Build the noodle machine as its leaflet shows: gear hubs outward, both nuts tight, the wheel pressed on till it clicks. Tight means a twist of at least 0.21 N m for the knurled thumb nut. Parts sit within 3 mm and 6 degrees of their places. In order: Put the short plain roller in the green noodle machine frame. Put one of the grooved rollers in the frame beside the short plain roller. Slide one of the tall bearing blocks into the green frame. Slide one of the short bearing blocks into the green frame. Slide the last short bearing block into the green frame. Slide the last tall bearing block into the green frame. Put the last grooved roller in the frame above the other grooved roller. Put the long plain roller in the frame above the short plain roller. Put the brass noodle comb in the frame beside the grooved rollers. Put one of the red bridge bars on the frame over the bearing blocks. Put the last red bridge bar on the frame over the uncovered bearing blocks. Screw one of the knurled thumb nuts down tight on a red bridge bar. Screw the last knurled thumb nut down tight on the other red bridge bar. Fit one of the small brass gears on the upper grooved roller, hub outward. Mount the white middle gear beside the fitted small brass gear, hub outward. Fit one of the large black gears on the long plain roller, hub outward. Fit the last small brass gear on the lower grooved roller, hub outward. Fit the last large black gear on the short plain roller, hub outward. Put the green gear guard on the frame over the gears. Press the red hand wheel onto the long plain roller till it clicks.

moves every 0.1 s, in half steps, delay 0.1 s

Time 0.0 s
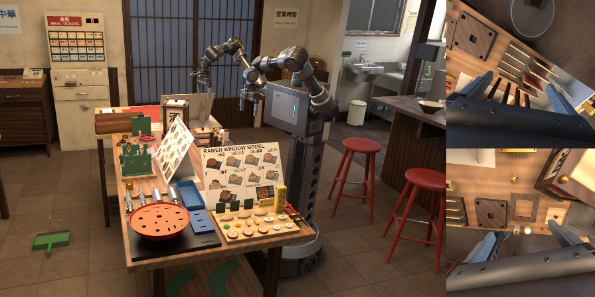C522 R473648841500600500440500580110e519570884 L542648749500600500560500420110e594563711

hold
R500496500 L500496500
R500486500e500486500 L500486500e500486500
R500472500e500472500 L500472500e500472500
R502458499e500458500 L502460499e500458500
R502448499e502452499 L502450499e503452501
R502440499e505446496 L502440499e505448502
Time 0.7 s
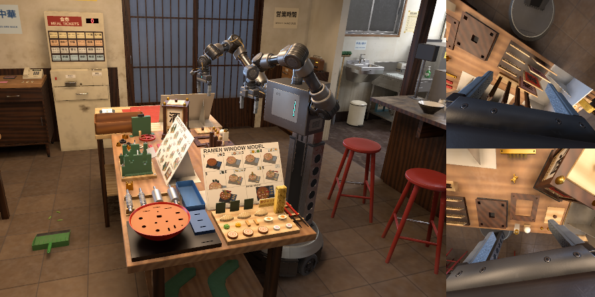C522 R473644841500600500440500580110e520566884 L541643749500600500560500420110e594559712

R500444500e503448497 L500444500e503450501
R500450500e500452500 L500450500e500452500
R500456500e498454501 L500456500e500454500
R500454500e500454500 L500454500e500452500
R500454500e500454500 L502454499e500454500
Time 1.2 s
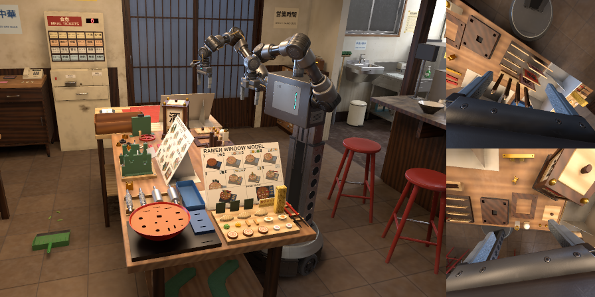C522 R473631841500600500440500580110e520553883 L542630749500600500560500420110e594547712

R502452499e500454500 L502454499e500454500
R502454499e500454500 L502454499e500454500
R502454499e500454500 L500454500e500454500
R500456500e500454500 L500454500e500454500
R500454500e498454501 L500454500e499454498
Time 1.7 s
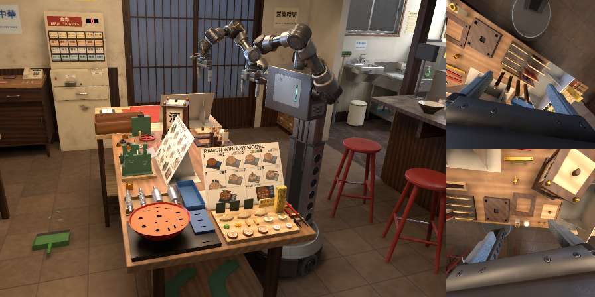C522 R473620841500600500440500580110e520542883 L542619749500600500560500420110e595535712

R500454500e498454501 L500454500e499454498
R502460499e497458503 L500460500e497458497
R502472499e495466504 L502472499e494464496
R500486500 L502486499
hold
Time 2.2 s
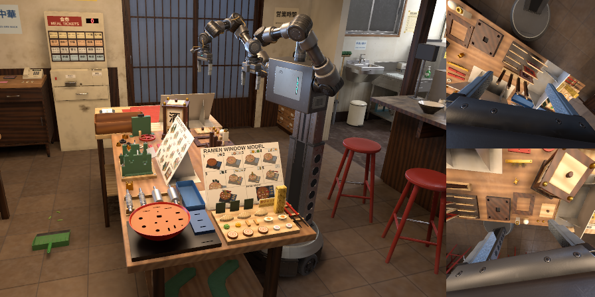C522 R473610841500600500440500580110e520532884 L542609749500600500560500420110e594525712

hold
hold
hold
hold
hold
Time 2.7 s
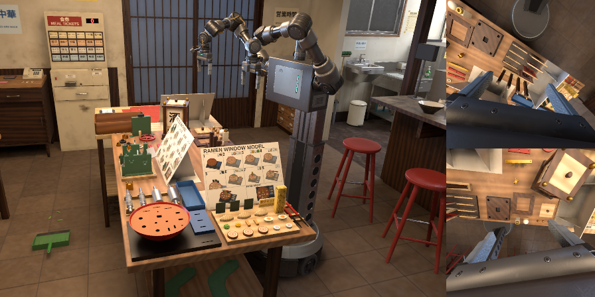C522 R473610841500600500440500580110e519531884 L542609749500600500560500420110e594524711

R497504499498498501500
R493516499494496502500
R488530496491492504500
R482544494485488506500e480548541
R478556488482484508500e476566551
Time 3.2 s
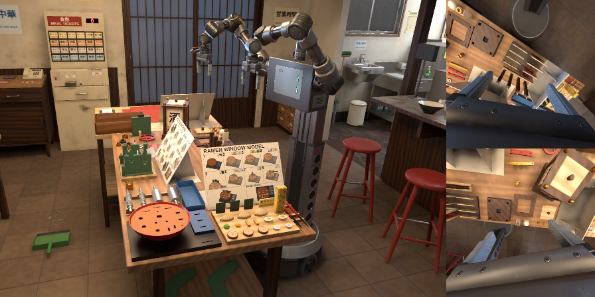C522 R472612841499600497438502578110e518534886 L542609749500600500560500420110e594524711

R476566479476482510500e473584559
R475572471473484513500e473598561
R476574462468484516500e476610562
R476576453466484518500e477624559
R479574444463486520500e481636553
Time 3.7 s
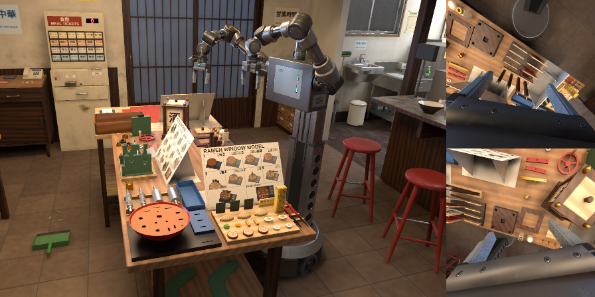C522 R466628836492597477427510568110e512554899 L542609749500600500560500420110e594524711

R482568436462490522500e487642547
R484560431462494522500e492646538
R488550429464498522500
R491540432465500519500
R495530435466504518500
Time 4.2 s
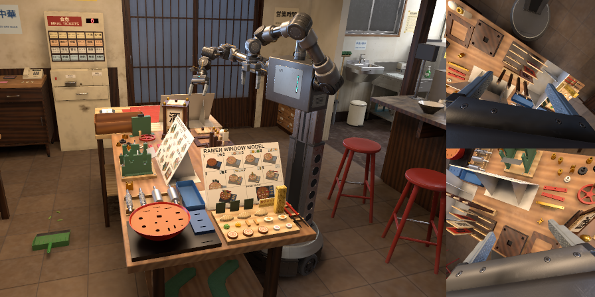C522 R461644821479583448420516558110e509586909 L542609750500600500560500420110e594524711

R496522443470506517500
R497514451475506513500
R497510462480506510500e510584494
R499506470483506507500
R500504480489504505500
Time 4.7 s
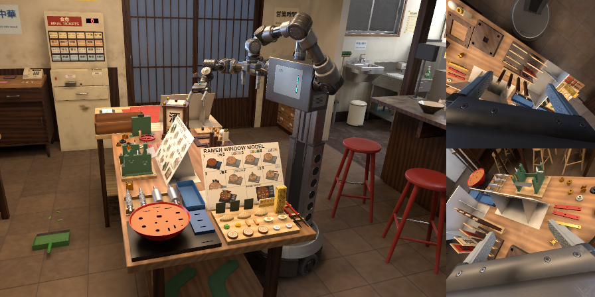C522 R460649808468566432420520557110e511612910 L542608749500600500560500420110e594524711

hold
hold
hold
hold
R499500498 B500500505
B500500512
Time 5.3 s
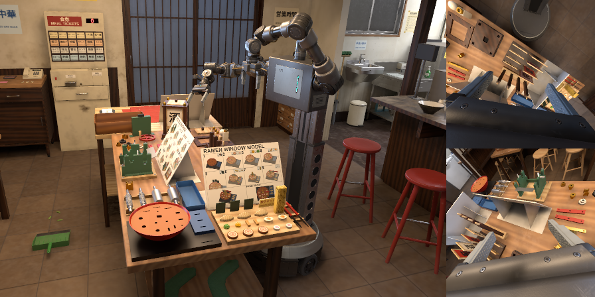C522 R460650806465561429421521557110e512618909 L542609749500600500560500420110e594524711

B500500521
L500500496 B500500529
R503498497 B500500538
B500500545
R501500497 B500500552
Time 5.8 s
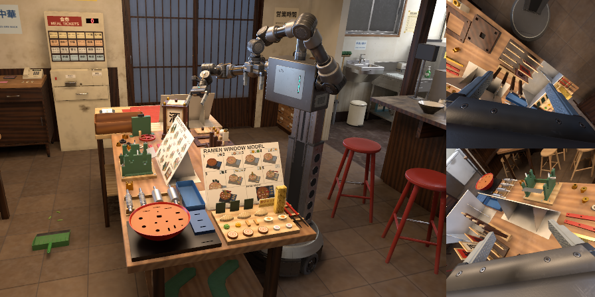C522 R460650792471561427416521550110e502618899 L546609743500600500567500425110e601524709

R501500497 B500500558
B500500564
R501498497 B500500570
L504500498 B500500574
B500500578
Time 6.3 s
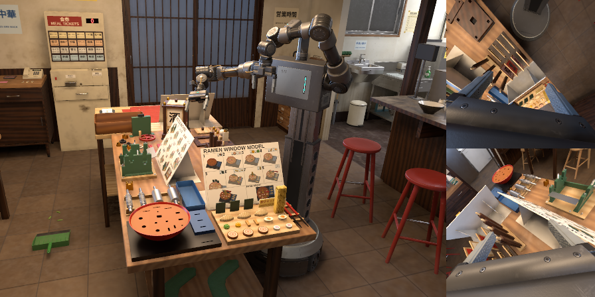C522 R466650751490561422406521528110e479617862 L562609725500600500583500444110e626524706

R502500499 B500500582
B500500584
R502500499 B500500586
B500500586
B500500586
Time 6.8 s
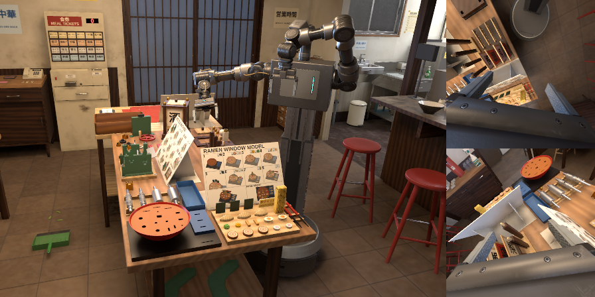C522 R485650710511562422402521502110e468618825 L584609710500600500595500468110e648524709

B500500586
B500500585
B500500582
B500500577
R501498502 B500500573
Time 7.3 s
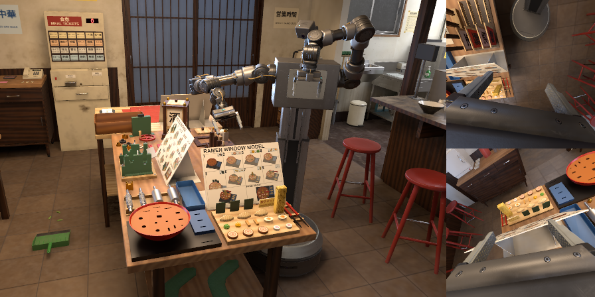C522 R518650672534562429406521472110e468618776 L613609702500600500600500498110e675524720

B500500568
B500500563
B500500557
R498500501 B500500549
B500500543
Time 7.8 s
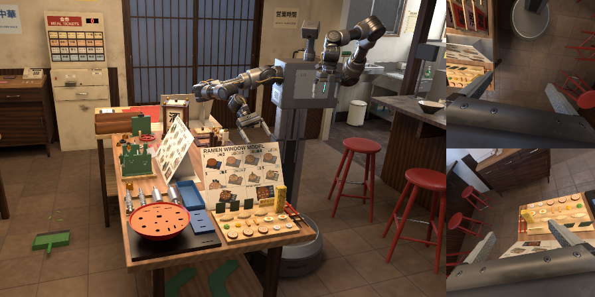C522 R552650650550562440416521451110e478617738 L636609702500600500597500523110e692524734

L498498501 B500500535
R499498503 B500500526
B500500518
R496500502 L498500501 B500500510
R496500502 B502500503
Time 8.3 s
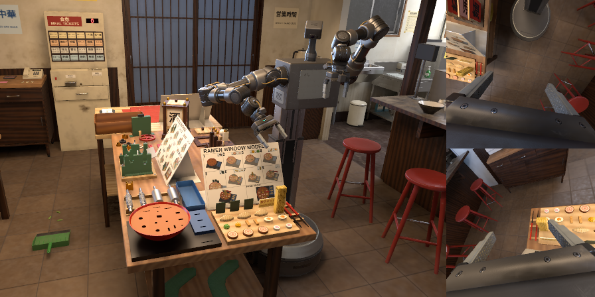C522 R570650642557562446422521441110e486617722 L647608704500600500594500534110e699524742

B506500500
B513500499
B521500499
L503502492 B529500499
B535500499
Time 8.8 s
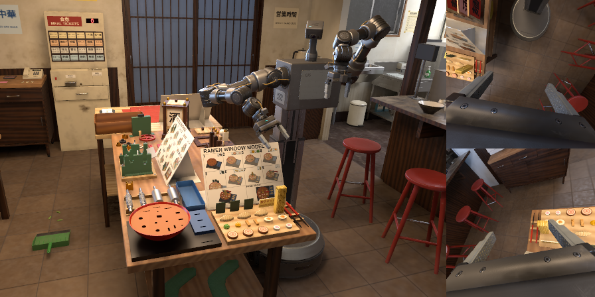C522 R571649638558561446422521440110e488618716 L649608700500600500594500534110e701524738

L502502495 B542500499
B548500499
B554500499
B558500499
B562500499
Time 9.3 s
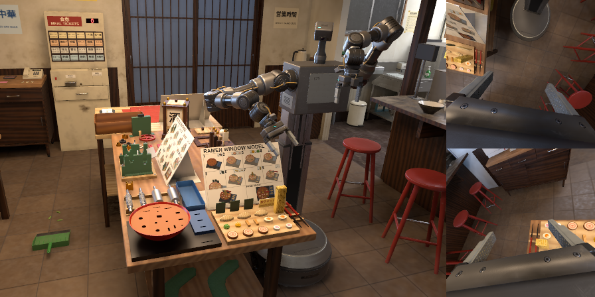C522 R579650617558561446422521441110e495618695 L657608678500600500594500534110e708524716

B567500499
B571500499
B572500499
B574500499
B575500499
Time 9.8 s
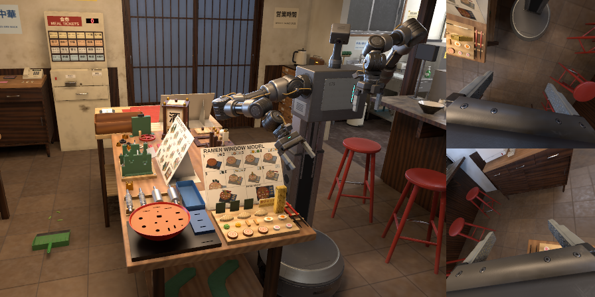C522 R592650580557562446422521441110e510618656 L670609641500600500594500534110e723524676

B575500499
B574500499
B573500499
B572500499
B569500499
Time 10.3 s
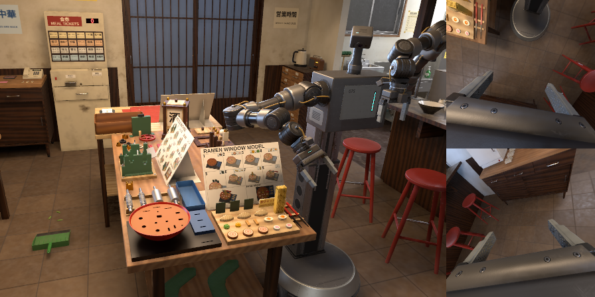C522 R603650547557562446422521441110e520618627 L681609608500600500594500534110e733524646

B566500499
B561500499
B557500499
B552500499
B546500499
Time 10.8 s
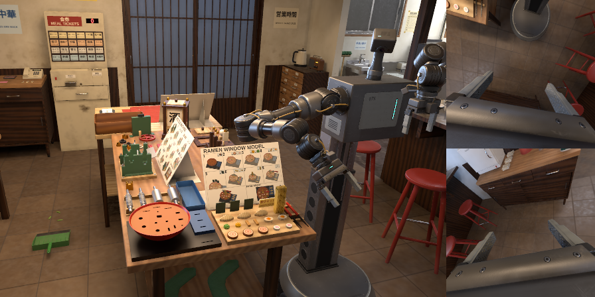C522 R615650512557562446422521442110e533618590 L693609573500600500594500533110e746524609

B539500499
B533500500
B527500500
B520500500
B512500500
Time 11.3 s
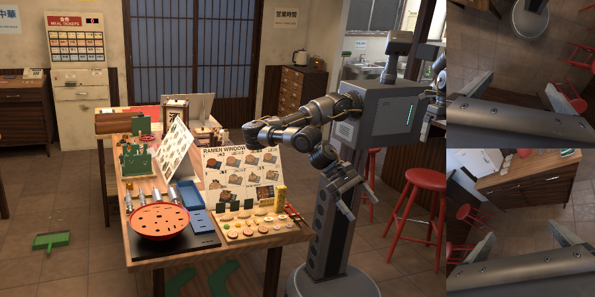C522 R621650496557562446421521442110e537618577 L699609557500600500594500533110e751524595

hold
B503500498
B507500493
B514500488
B519500483
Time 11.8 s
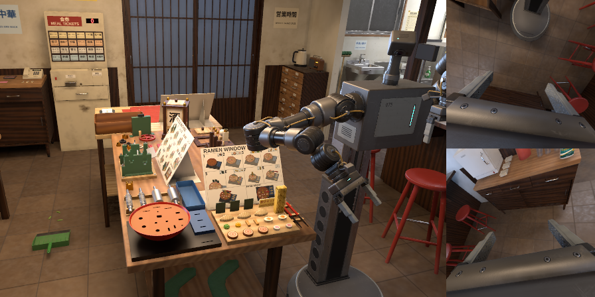C522 R620649494556561445421521442110e538618574 L699608554500600500595500532110e752524590

B524499479
B530499474
R498500501 B536499470
B540499467
L499500498 B544498462
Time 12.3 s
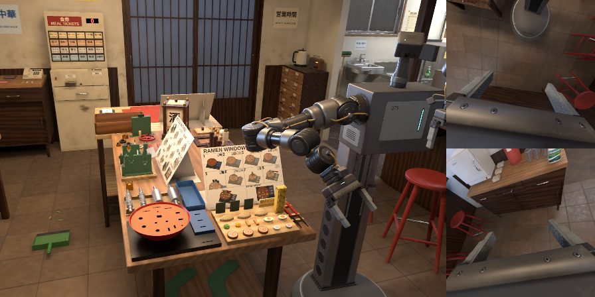C522 R611650484551561440416521450110e536618572 L695608537500600500597500523110e750524566

B549498457
R498502496 B553498455
B557497453
R498500501 B562497448
B564497446
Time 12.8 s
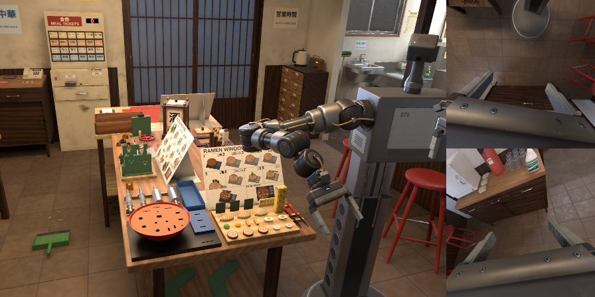C522 R591650471540561432409521465110e532618570 L683608509500600500600500507110e742524527

B567496444
B570496440
B572496440
B573496439
B575495436
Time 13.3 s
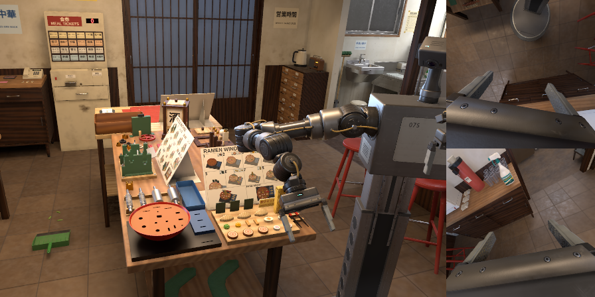C522 R567650460527561426404521483110e528618569 L664608479500600500599500488110e727524490

R498500501 B576495435
L496500502 B577495435
B577495436
B577495436
B576495437
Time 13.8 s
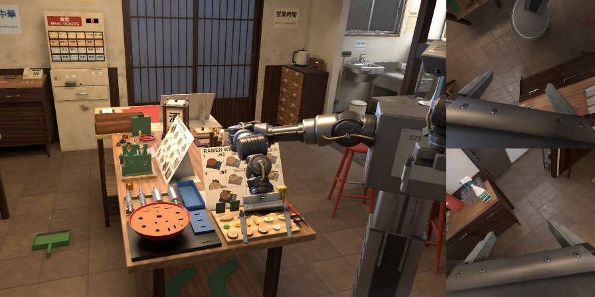C522 R534650453508562422402521506110e522618568 L632608448500600500593500464110e696524444

B575495438
B574495438
B572495440
B571496441
B567496444
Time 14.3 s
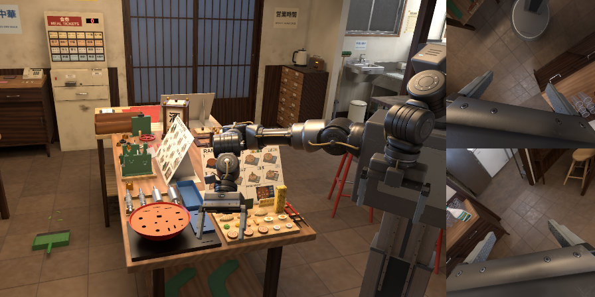C522 R501650454490562422407521529110e516618568 L595608426500600500582500443110e657524407

B565496445
B561496448
B558497453
B555497456
L502500499 B550498460
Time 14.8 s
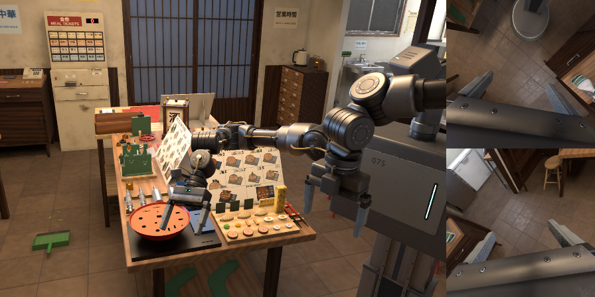C522 R473650461474562426414521547110e512618570 L560609415500600500569500428110e617524384

R502500499 B545498464
B541498468
B537498471
R503498501 B531499477
B526499483
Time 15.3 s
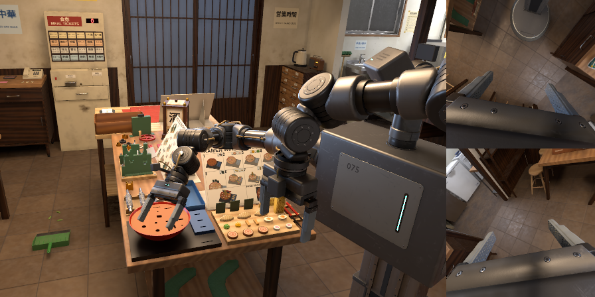C522 R455650469464562430422521559110e509618572 L535609411500600500558500419110e586524372

R501498497 B521499486
B515499489
B509500495
hold
B502500497
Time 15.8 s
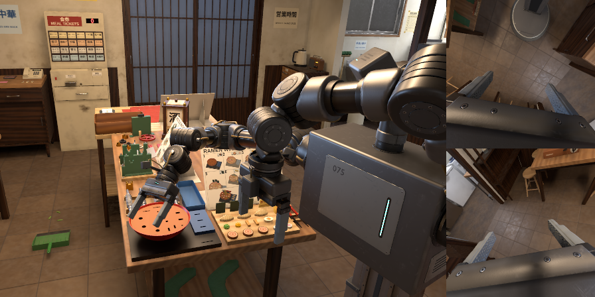C522 R447650471460562432425521563110e506618571 L524609410500600500554500416110e574524368

B504500494
B509500491
B513499490
B516499489
B520499489
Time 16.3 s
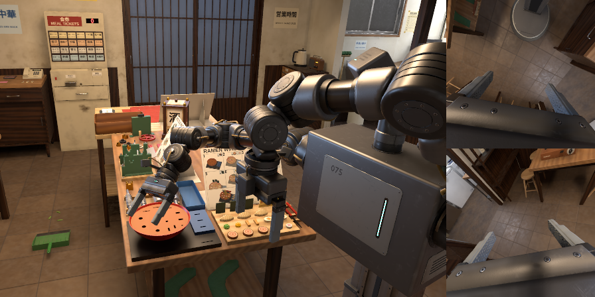C522 R445650474458561433426521564110e506618572 L521608410500600500552500415110e569524367

L501500497 B523499488
R502498499 B527499484
B531499483
B535499481
B537500479
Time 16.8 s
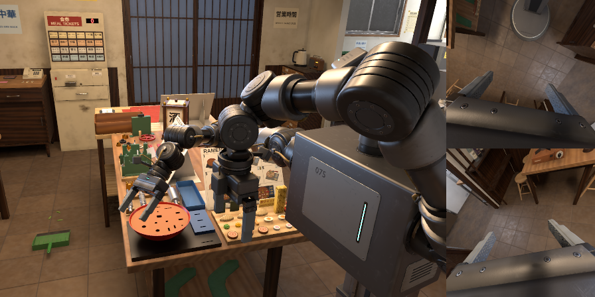C522 R436649479454561436431521569110e503618572 L507608410500600500546500411110e552524364

R498502501 B540499476
L500500500 B544499473
B547499470
B551499469
B554499465
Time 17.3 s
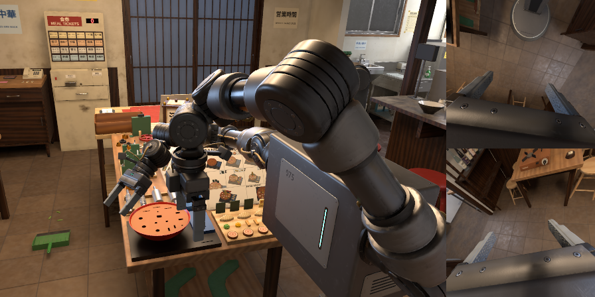C522 R421650487448561441439521576110e497618572 L484608410500600500537500407110e524524360

L496500500 B556499463
B558499460
B561498457
B564498454
B565498453
